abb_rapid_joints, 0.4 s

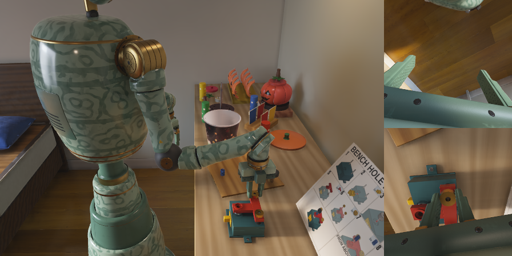R joints 0 9 51 103 61 -138 133, 225 -529 96, 0 0 -100, 78 -62 0, 26. L joints 13 -1 -38 86 45 -116 77, 346 41 31, 0 0 -100, 0 100 0, 110. Torso joints 446. Base. Camera -468 -922 773, 63 62 -48, 69 -72 -3
T_ROB_R: MoveAbsJ [-0.1,9.3,51.0,103.0,61.4,-138.1,132.7], vmax, fine, tool0;
T_ROB_R: g_MoveTo 25.8;
T_ROB_L: MoveAbsJ [13.4,-0.9,-38.4,85.9,44.6,-116.3,77.4], vmax, fine, tool0;
T_ROB_L: g_MoveTo 110.0;
Set_torso [446.1];
Set_base [0.0,0.0,0.0];

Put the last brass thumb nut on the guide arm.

T_ROB_R: MoveAbsJ [3.2,6.7,54.2,102.7,57.0,-138.6,143.1], vmax, fine, tool0;
T_ROB_R: g_MoveTo 20.0;
T_ROB_L: MoveAbsJ [13.4,-1.0,-38.4,85.9,44.6,-116.4,77.4], vmax, fine, tool0;
Set_base [-0.1,0.0,0.0];
